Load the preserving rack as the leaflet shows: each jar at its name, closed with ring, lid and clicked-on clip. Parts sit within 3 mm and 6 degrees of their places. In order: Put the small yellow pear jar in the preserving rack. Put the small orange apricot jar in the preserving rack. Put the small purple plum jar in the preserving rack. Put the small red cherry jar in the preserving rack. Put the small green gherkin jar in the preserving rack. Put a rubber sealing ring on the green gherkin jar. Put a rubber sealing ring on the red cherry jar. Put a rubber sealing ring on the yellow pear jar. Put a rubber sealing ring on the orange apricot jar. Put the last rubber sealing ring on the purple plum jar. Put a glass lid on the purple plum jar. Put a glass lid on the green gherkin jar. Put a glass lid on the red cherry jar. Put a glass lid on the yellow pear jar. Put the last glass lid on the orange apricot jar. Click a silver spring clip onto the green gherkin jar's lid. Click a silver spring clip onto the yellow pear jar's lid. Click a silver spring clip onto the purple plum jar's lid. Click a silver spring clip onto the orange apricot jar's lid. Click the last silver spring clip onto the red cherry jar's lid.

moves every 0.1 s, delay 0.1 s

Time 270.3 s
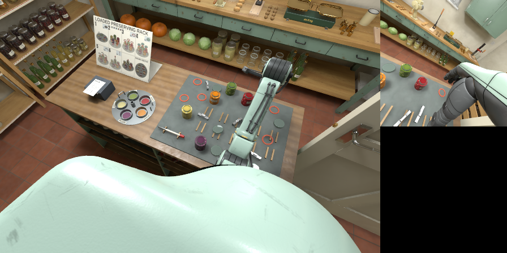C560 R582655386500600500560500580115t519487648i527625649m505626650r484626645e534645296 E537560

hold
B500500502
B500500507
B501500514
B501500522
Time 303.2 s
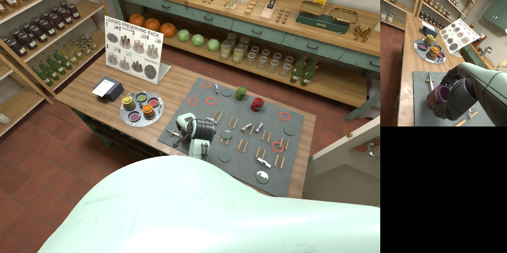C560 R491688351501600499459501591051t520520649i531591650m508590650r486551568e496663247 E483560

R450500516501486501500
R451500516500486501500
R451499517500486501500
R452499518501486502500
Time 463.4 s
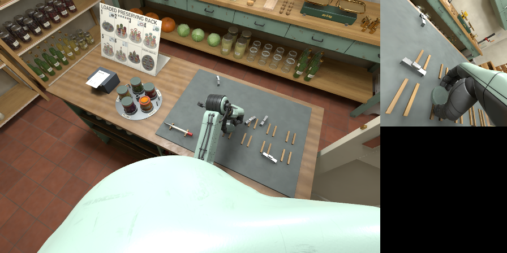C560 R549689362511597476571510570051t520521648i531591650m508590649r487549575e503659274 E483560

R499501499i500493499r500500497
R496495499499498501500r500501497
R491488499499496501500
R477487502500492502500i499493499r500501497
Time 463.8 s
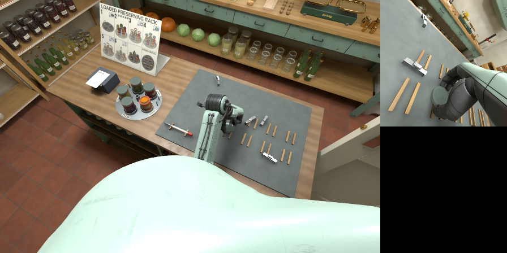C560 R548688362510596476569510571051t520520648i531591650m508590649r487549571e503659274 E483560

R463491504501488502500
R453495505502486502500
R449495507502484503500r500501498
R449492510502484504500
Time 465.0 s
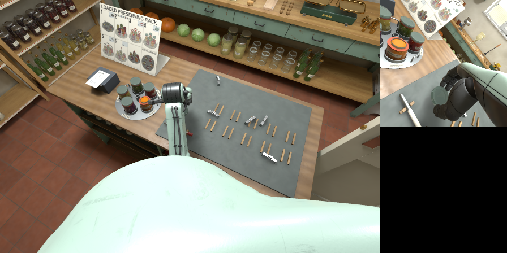C560 R488672377510599492507507599051t520520648i531590650m508589649r487551567e493658278 E483560

R454485519502484504500
R453486519503484504500
R452488519503484504500
R452491519503484504500
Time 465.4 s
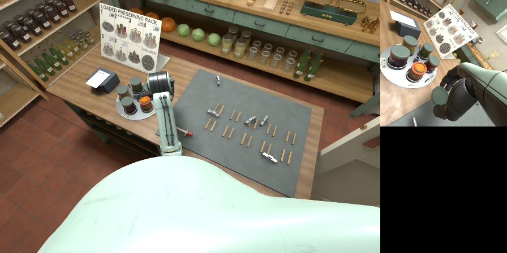C560 R468666385507600497483504598051t520520648i531590650m508589649r487551567e489655286 E483560

R453494519502484504500
R457498517502485503500
R462502513502488503500
R474507509502491503500
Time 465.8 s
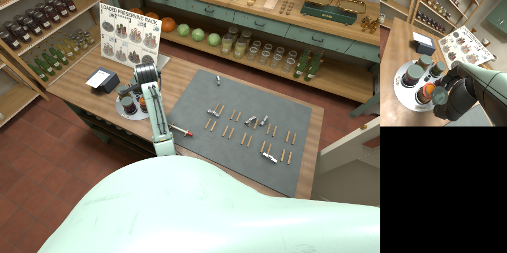C560 R448665393504600501460501592051t520520648i531590650m508589649r487551567e483651295 E483560

R486510505502494502500
R495507502
hold
R501501500500500501500
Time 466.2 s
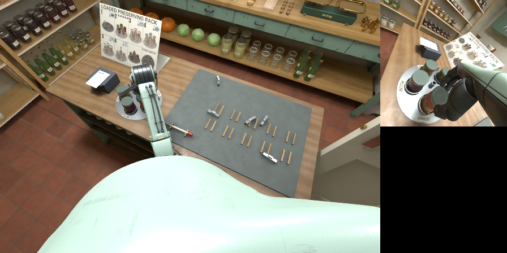C560 R442668395502600503454498589051t520520648i531590650m508589649r487551567e482650296 E483560

hold
hold
R500506501501500498500
R499511502502500497500
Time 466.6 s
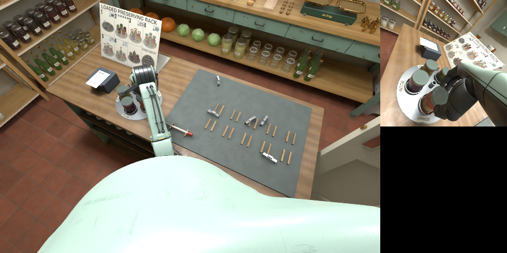C560 R442668395501600503454498589051t520520648i531590650m508589649r487551567e482650295 E483560

R499512501501500498500
R500509500
R500508500
R500508500t501509499i499495499m500496499r500501500
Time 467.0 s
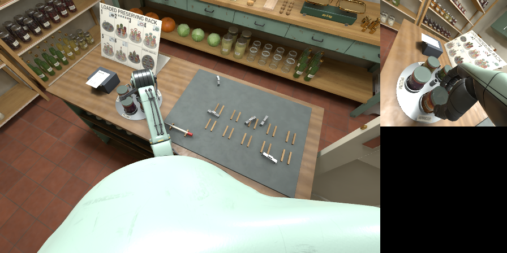C560 R442673395504600504454498589051t520520648i531590650m508589649r487551567e482651294 E483560

R500505500t500503500i500498500m500499500r500501500
Rt500499500i500501500m500501500r500499500
R500500500500500499500r500499500
Ri500501500m500501500
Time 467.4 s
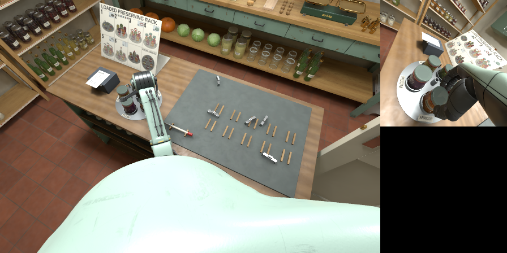C560 R442675395504600504454498589052t519519649i531591650m508590649r487551567e482651293 E483560

Rt500499500i500501500m500501500
Rt500498500i500503500m500503500
Rt500497500
Rt500498500r500500501
Rt501500500m500502500r500498506
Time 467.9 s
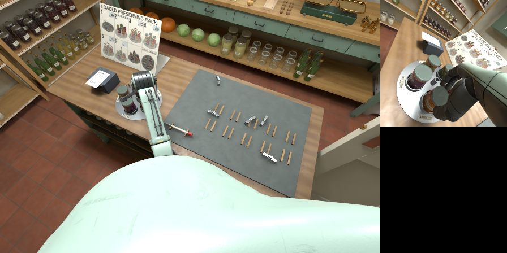C560 R442675395505600504454499589058t519517648i531594650m508593649r487551567e482651293 E483560

Rt500501500r500499506
Rr500499507
Rr500499507
hold
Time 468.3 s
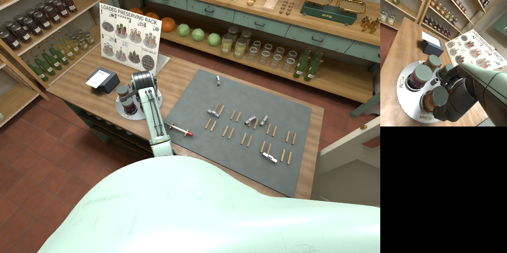C560 R442675395505600504454499589059t520517648i531595650m508595650r487549574e482651293 E483560

hold
R500494500
R500488500r500500501
R500487500
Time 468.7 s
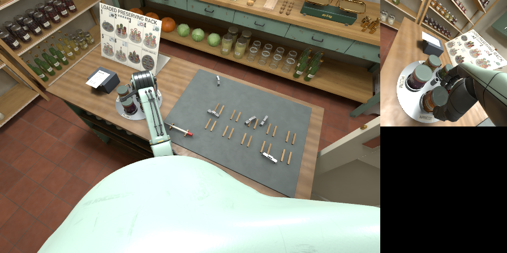C560 R442674395505600504454499589059t520517648i531595650m508595650r487548579e482651293 E483560

R500489500
R500494500
R500498500
hold
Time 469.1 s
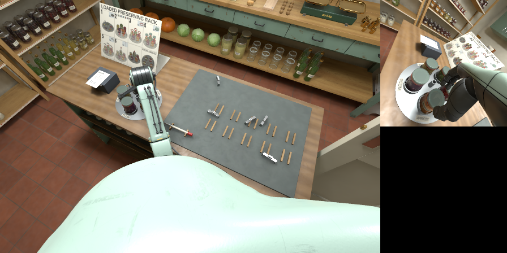C560 R442670396505600504454499589059t520517648i531595650m508595650r487548580e481650295 E483560

hold
Rt500499500i500502500m500499500
Rt500493502i498510502m499489496
Rt500483502i494519502m498466475
Rt500476499i493525499m499460452
Rt500478497i493519497m501474454
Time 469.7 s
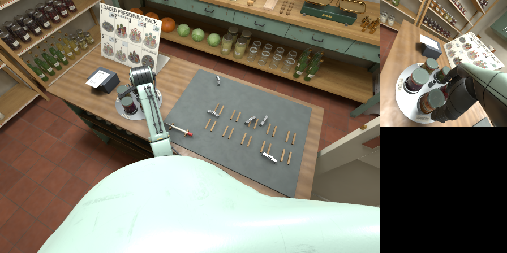C560 R442670396505600504454499589066t519505651i527610652m506570634r487548580e481650295 E483560

Ri494511497m501490470
Rm501499487
Rm501499493
Rm500500495
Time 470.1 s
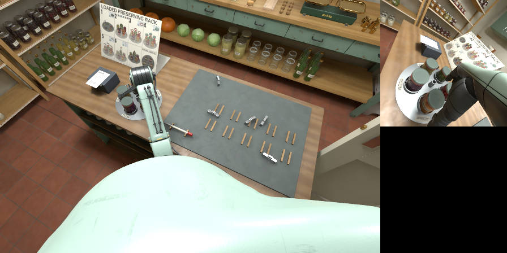C560 R442670396505600504454499589082t519487647i520624649m508553593r487548580e481650295 E483560

hold
Rm500500499
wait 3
R508495499500502500500t500507502i499498501
R518490497500505501500t500510501i499494501
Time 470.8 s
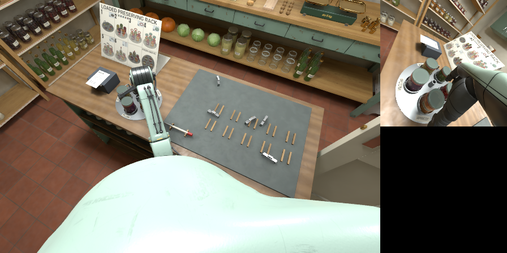C560 R442670396505600504454499589082t519487647i520623649m508553590r487548580e481650295 E483560

R533492494500508501500t500513501i500491501
R545497493500510500500t500511500i500490500
R551500492500511500500t500510500i500490500
R553502491500511500500t500510500i500490500
